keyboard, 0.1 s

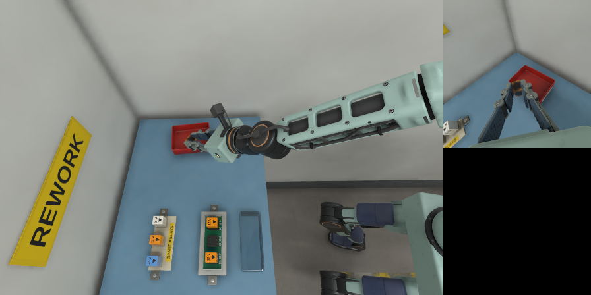R -112 563 350, -67 62 40, 52 1 85, 20. Base. Camera 669, -5 87 50, 100 5 0

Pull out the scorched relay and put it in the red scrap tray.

> a4 f4 w16 e2 x9
